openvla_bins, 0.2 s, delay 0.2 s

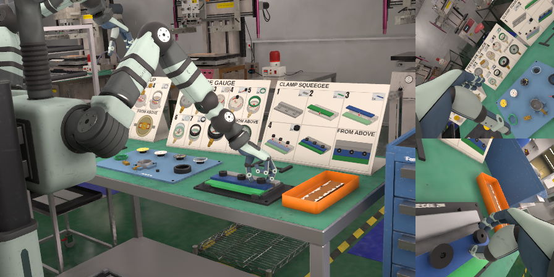R 151 116 1387, 6 97 23, 99 -2 -17, 34, tips 13 16 104, 20 62 106, 6 63 105, -9 33 55. L -284 -288 1585, 6 97 24, -64 22 -74, 81, tips 13 10 103, 18 -89 104, 3 -89 105, -11 -90 102. Base. Camera 1298, -6 -97 -24

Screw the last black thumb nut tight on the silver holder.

128 129 127 124 53 110 109 128 128 128 128 128 128 128 128 128 128 128 128 128 128 128 128 128 128 255 128 128 128 128 128 128 128 128 128 128 128 128 128 128 128
